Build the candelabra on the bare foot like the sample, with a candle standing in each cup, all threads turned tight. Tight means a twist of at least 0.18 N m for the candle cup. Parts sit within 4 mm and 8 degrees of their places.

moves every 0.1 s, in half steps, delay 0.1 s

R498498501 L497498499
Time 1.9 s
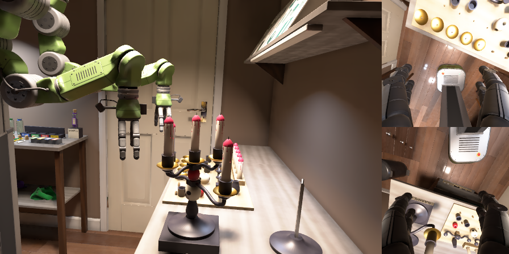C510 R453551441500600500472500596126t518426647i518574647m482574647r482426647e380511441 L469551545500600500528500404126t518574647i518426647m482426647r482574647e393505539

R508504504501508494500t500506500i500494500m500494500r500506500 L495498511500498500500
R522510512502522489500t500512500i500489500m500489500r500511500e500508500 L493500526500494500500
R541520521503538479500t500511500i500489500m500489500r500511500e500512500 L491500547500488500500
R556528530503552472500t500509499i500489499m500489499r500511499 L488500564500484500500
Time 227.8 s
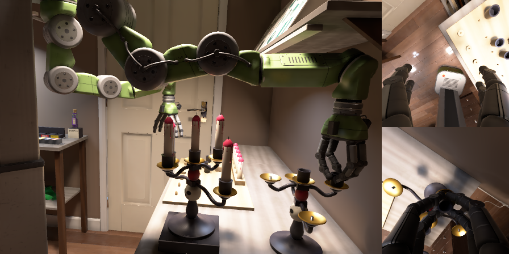C510 R590552402500600500546500411000t519493647i518509646m482510646r482491646e513483412 L473563568500600500577500436126t518574647i518426647m482426647r482574647e412509521

Rt499498499i500502499m500502500r500498499
Rt499498500i500503500m500503500r500498500
Rt499490499i500510500m500509500r500491500
Rt499488499i500512500m500508500r500489500
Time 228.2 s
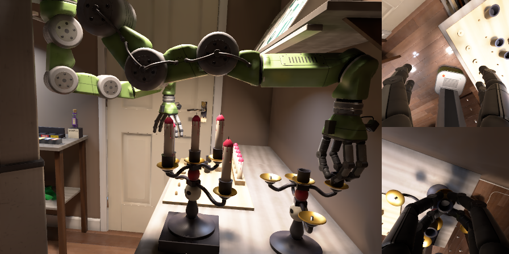C510 R590552402500600500526500403005t519490647i518511646m482512646r482489646e513483412 L473563568500600500577500436126t518574647i518426647m482426647r482574647e412509521

Rt499489499i500510500m500505500
Rt500497500i500502500r500497500
Rt500501501r500501501
Rt500503501
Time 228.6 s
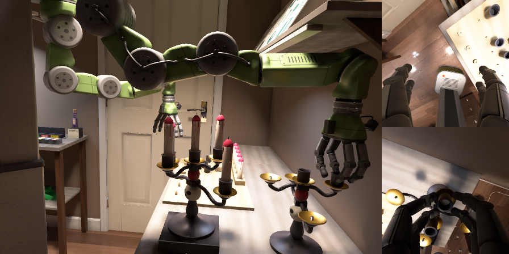C510 R589552401500600500526500403027t518479646i518521646m482519646r482479646e513483412 L473563568500600500577500436126t518574647i518426647m482426647r482574647e412509521

R497498499500494500500e503506501
R497498499500458500500i500499501r500501500
R497498499500416500500
R496496501500390500500
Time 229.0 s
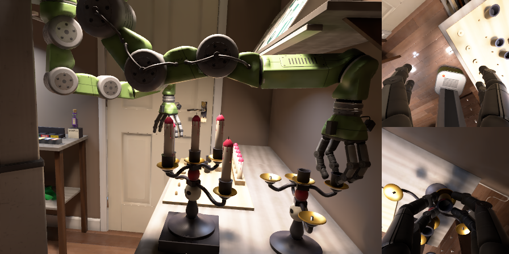C510 R590552401500600500536500407023t518481647i518520646m482519646r482481647e513485412 L473563568500600500577500436126t518574647i518426647m482426647r482574647e412509521

R496498501500384500500
R496498501500382500500
R498498501502382499500
R496498501500382500500
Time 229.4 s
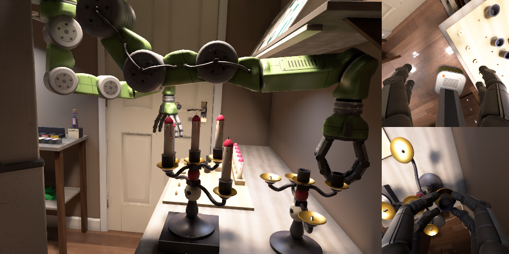C510 R590552401500600500596500471022t518481647i518519647m482519646r482481647e513488412 L473563568500600500577500436126t518574647i518426647m482426647r482574647e412509521

R497496499499384498500
R497496502500382500500
R497496499500382500500
R497498499500382500500
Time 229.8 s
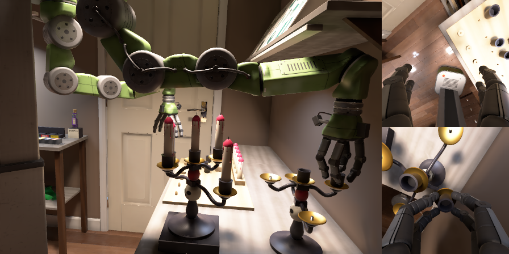C510 R590552402500600500591500541022t518481647i518519647m482519646r482481647e513492412 L473563568500600500577500436126t518574647i518426647m482426647r482574647e412509521

R496498501500384500500
R497496502499384498500
R497496502499382498500
R496498501500382500500
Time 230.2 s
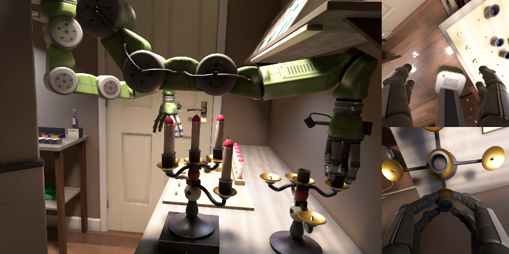C510 R590552402500600500521500598022t518481647i518519647m482519646r482481647e513495412 L473563568500600500577500436126t518574647i518426647m482426647r482574647e412509521

R497498499500382500500
R497498499500384500500
R497498499500382500500
R496496501499382498500
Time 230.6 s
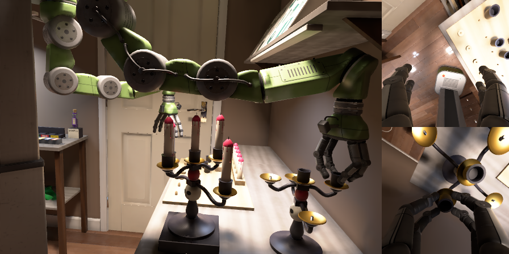C510 R590552402500600500442500582022t518481647i518519647m482519646r482481647e513498411 L473563568500600500577500436126t518574647i518426647m482426647r482574647e412509521

R496496501499382498500
R497498502500382500500
R498498501500384500500t500503500i500497500m500498501r500503500
R497496499500384500500t500506500i500494500m500496501r500506500
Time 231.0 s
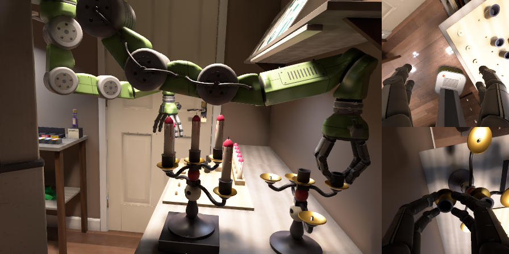C510 R590552402500600500401500512022t518481647i518519647m482519646r482481647e514501411 L473563568500600500577500436126t518574647i518426647m482426647r482574647e412509521

R496498501499388498500m500495500
R497496499499424498500t500506500i500494500m500494500r500506500
R496498501500468500500t500505500i500494500m500494500r500506500
Rt500506500i500494500m500494500r500506500
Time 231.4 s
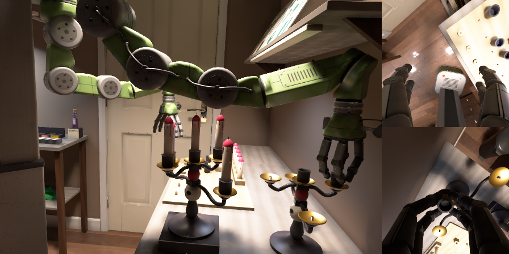C510 R590552402500600500412500452010t518487647i518514647m482514647r482486647e514503412 L473563568500600500577500436126t518574647i518426647m482426647r482574647e412509521

R496498501500504500500t500501499i500498499m500498499r500502499
R496498501500542500500t500504498i500494497m500493497r500507497
R496498501500586500500t500507496i500489494m500488494r500512494
R497496499500612500500t500509496i500487494m500485494r500514494
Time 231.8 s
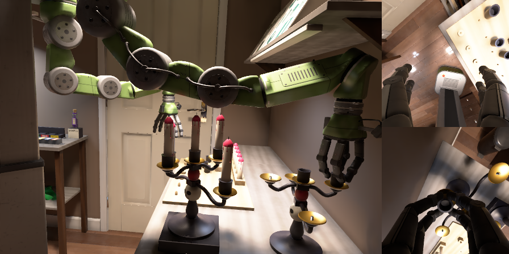C510 R590552402500600500409500459005t519490647i518510647m482512647r482489647e514502411 L473563568500600500577500436126t518574647i518426647m482426647r482574647e412509521

R497496499500616500500m500488494
R497494499500618500500
R497494499500618500500
R497494499499618498500m500489495
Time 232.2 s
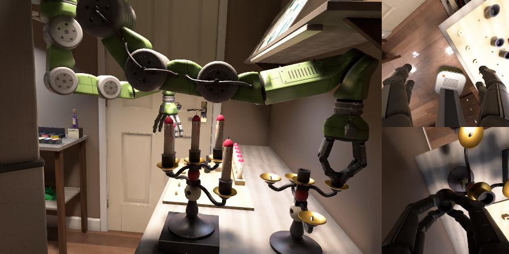C510 R590552402499600500411499546000t519493645i518508646m482509646r482492646e514499411 L473563568500600500577500436126t518574647i518426647m482426647r482574647e412509521

R497494499499618498500
R497496502500618500500
R498494501502618499500
R497494499502618499500
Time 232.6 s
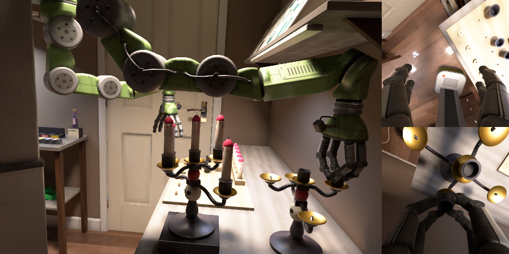C510 R590552402500600500464500593000t519493645i518508646m482509646r482492646e513496412 L473563568500600500577500436126t518574647i518426647m482426647r482574647e412509521

R497494499500618500500
R497496499500618500500
R498494501500616500500
R497494499500616500500
